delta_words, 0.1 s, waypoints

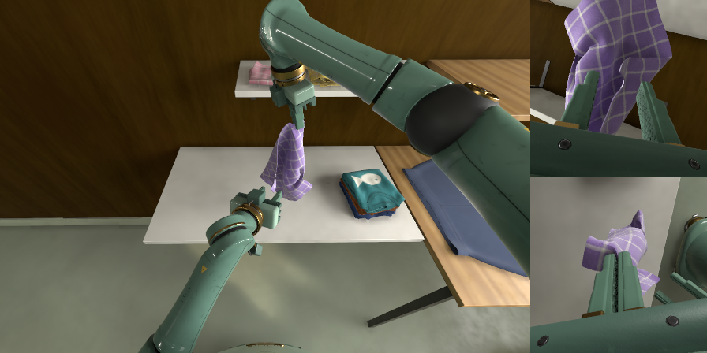R 82 299 450, 25 96 11, 37 0 -93, 2. L 14 456 350, 38 41 83, -92 12 36, 39. Base. Head 0 48. Camera 1444, 0 74 67, 100 0 0

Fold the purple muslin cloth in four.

R left 1 down 1 near 1 tipaway 0 close 2 L right 6 down 10 away 16 tipaway 0 close 3 B500500500 E499500
